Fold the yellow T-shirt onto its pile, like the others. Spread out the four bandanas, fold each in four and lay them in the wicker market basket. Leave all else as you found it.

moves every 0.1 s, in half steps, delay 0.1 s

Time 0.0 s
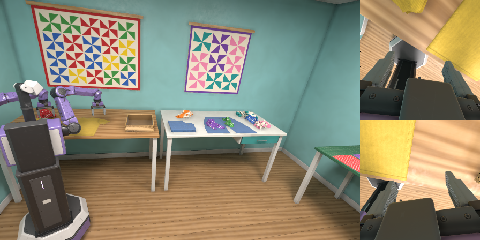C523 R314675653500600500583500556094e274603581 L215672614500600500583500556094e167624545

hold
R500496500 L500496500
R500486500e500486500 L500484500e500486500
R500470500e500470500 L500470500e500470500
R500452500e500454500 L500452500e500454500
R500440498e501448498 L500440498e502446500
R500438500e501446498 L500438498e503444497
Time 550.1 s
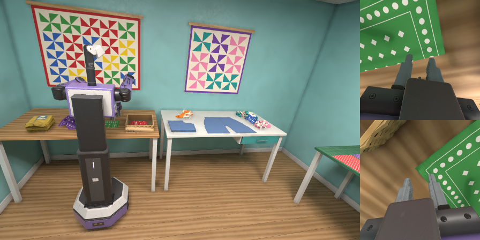C523 R340702717504600493466495406033e382586683 L337700679491599508594511467030e272601661

R497514495500532502500 L539522490499532496500
R499512494500524502500 L531518492500524498500
R499508496498518500500 L521512495500518498500
L512508497
R498502500500506500500
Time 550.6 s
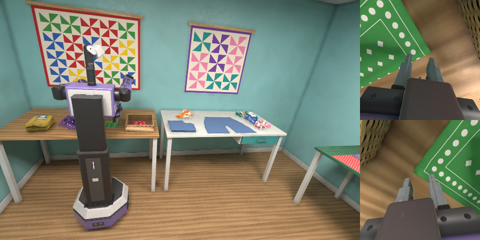C523 R340705716501600492445494416033e380587684 L346705677496600509584508446030e278605661

hold
R500500500
hold
hold
hold
Re513506503
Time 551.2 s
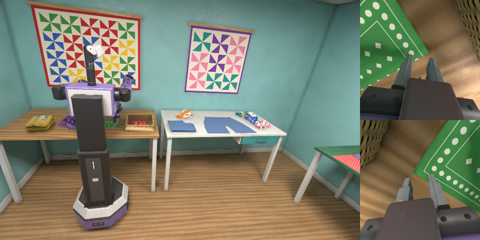C523 R340705716501600492443494418033e380587684 L346705677496600509583508445030e278605661

R500500498e531518509
Re550530512
Re557538512 L502498500
Re563548511
Re562550507
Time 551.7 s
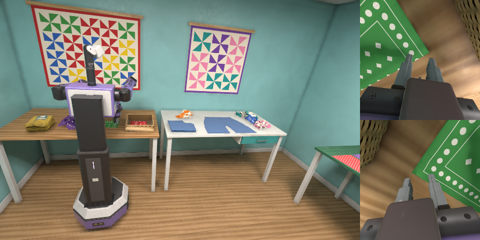C523 R340706716501600492443494418033e387592685 L346705677496600509583508445030e278605661

R500500500500500500500e559560506
Re556558500
R500500502e549558500
R500500502e529540499
Re512518499
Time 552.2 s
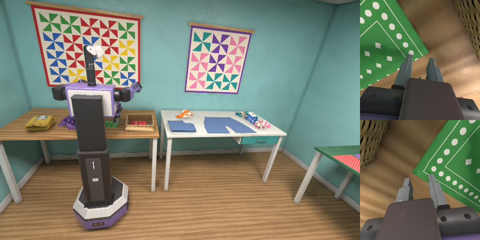C523 R340706716501600492443494418033e400604686 L346705677496600509583508445030e278605661

hold
hold
R500504500 L502504500498502500500
R504508499500498502500 L504510499
R506516500 L508518500496500501500
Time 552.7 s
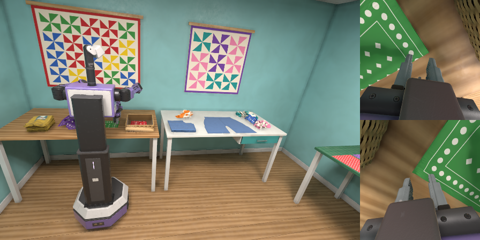C523 R340706716501600492444494418033e402606686 L346706677496600508583508444030e279606661

R508522500503500503500 L508524500496500501500
R506530500503500505500 L508532500497500503500
R506536499503500505500 L508538498495502503500
R502538500503500505500 L506536499
R502532500 L502532500
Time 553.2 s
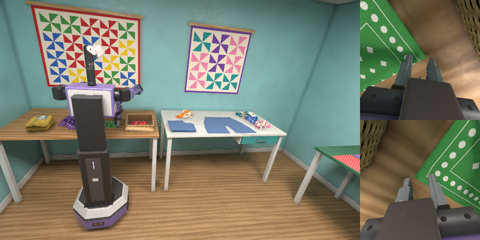C523 R341712716498600494444494417033e403609686 L348712677494600505582507444030e282610661

R500526500 L498524500
R498518500 L498518500500500500500
L498510500
R500504498
L500502500
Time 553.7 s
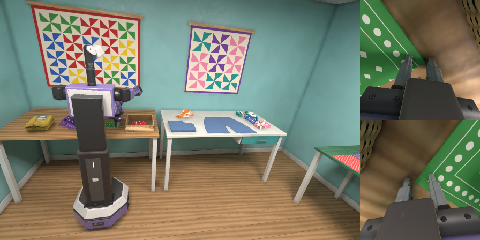C523 R341716716497600495444494417033e402613686 L348717677494600504582507443030e284614660

hold
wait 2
L500502500
L500504500
L500506500
L500506500
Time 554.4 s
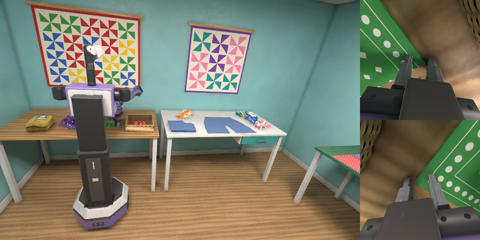C523 R341717716497600495444494417033e402613686 L348717677494600504582507443030e284614660

L500506500
hold
hold
L498506500500500500496
L498506500500500502500
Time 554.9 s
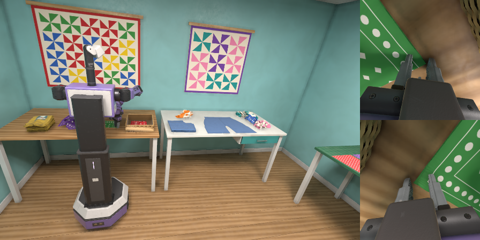C523 R341716716497600495444494417033e402613686 L348717677494600504582507443029e284615660

L496506501500500502494
L495504503500500502494
L493504504500500500492
L493504504497500495500
L493504504493500489497
